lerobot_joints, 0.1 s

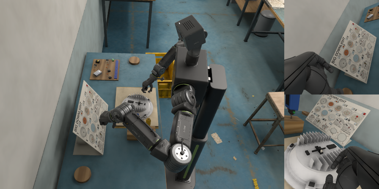R joints -25 72 -33 117 46 -7 18, 281 -239 78, -7 33 -94, 89 45 9, 7, tips 14 26 90, 15 53 92, 6 36 62, -8 33 56, -18 33 50. L joints 133 93 -119 127 90 -66 11, 420 327 421, 0 0 -100, -91 42 0, 25, tips 13 -13 105, 13 -65 105, 5 -36 63, -8 -34 55, -18 -33 50. Torso joints 887. Base. Camera 207 1007 1410, 6 -67 -74, -99 -14 5
{"right_j1.pos": -24.6, "right_j2.pos": 72.1, "right_j3.pos": -32.7, "right_j4.pos": 117.1, "right_j5.pos": 46.3, "right_j6.pos": -7.2, "right_j7.pos": 18.5, "right_grip.pos": 8, "right_thumb_x.pos": 14.3, "right_thumb_y.pos": 25.8, "right_thumb_z.pos": 90.1, "right_index_x.pos": 14.8, "right_index_y.pos": 53.4, "right_index_z.pos": 91.6, "right_middle_x.pos": 5.6, "right_middle_y.pos": 36.4, "right_middle_z.pos": 62.2, "right_ring_x.pos": -8.0, "right_ring_y.pos": 33.4, "right_ring_z.pos": 55.5, "right_little_x.pos": -17.8, "right_little_y.pos": 33.0, "right_little_z.pos": 49.9, "left_j1.pos": 132.9, "left_j2.pos": 92.8, "left_j3.pos": -118.6, "left_j4.pos": 126.6, "left_j5.pos": 90.3, "left_j6.pos": -66.3, "left_j7.pos": 11.1, "left_grip.pos": 31, "left_thumb_x.pos": 12.8, "left_thumb_y.pos": -13.1, "left_thumb_z.pos": 104.6, "left_index_x.pos": 12.8, "left_index_y.pos": -65.4, "left_index_z.pos": 105.4, "left_middle_x.pos": 5.4, "left_middle_y.pos": -36.2, "left_middle_z.pos": 62.7, "left_ring_x.pos": -8.4, "left_ring_y.pos": -34.3, "left_ring_z.pos": 55.4, "left_little_x.pos": -17.6, "left_little_y.pos": -33.0, "left_little_z.pos": 49.9, "t1.pos": 886.7, "forward.pos": 0.0, "left.pos": 0.0, "turn_left.pos": 0.0}

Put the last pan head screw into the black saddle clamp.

{"right_j1.pos": 7.0, "right_j2.pos": 78.5, "right_j3.pos": -69.6, "right_j4.pos": 112.2, "right_j5.pos": 51.7, "right_j6.pos": 3.3, "right_j7.pos": 18.3, "right_grip.pos": 8, "right_thumb_x.pos": 14.3, "right_thumb_y.pos": 26.2, "right_thumb_z.pos": 90.2, "right_index_x.pos": 14.4, "right_index_y.pos": 53.0, "right_index_z.pos": 91.5, "right_middle_x.pos": 5.5, "right_middle_y.pos": 36.4, "right_middle_z.pos": 62.3, "right_ring_x.pos": -8.0, "right_ring_y.pos": 33.3, "right_ring_z.pos": 55.5, "right_little_x.pos": -17.6, "right_little_y.pos": 33.0, "right_little_z.pos": 50.5, "left_j1.pos": 132.9, "left_j2.pos": 92.8, "left_j3.pos": -118.6, "left_j4.pos": 126.6, "left_j5.pos": 90.3, "left_j6.pos": -66.4, "left_j7.pos": 11.0, "left_grip.pos": 32, "left_thumb_x.pos": 13.0, "left_thumb_y.pos": -13.1, "left_thumb_z.pos": 104.7, "left_index_x.pos": 12.9, "left_index_y.pos": -65.4, "left_index_z.pos": 105.4, "left_middle_x.pos": 4.6, "left_middle_y.pos": -36.2, "left_middle_z.pos": 62.3, "left_ring_x.pos": -8.5, "left_ring_y.pos": -33.6, "left_ring_z.pos": 55.0, "left_little_x.pos": -17.3, "left_little_y.pos": -32.9, "left_little_z.pos": 49.9, "t1.pos": 886.7, "forward.pos": 0.1, "left.pos": 0.1, "turn_left.pos": 0.0}
